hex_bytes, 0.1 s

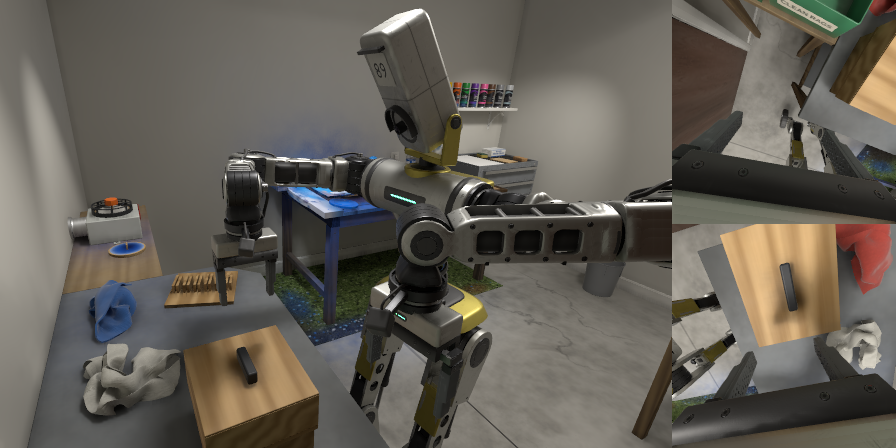R -156 387 636, 0 100 0, -88 0 -48, 80. L 108 369 406, 0 100 0, -62 0 78, 110. Base. Camera 650, 1 35 94, 100 -4 0

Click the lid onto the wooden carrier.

done
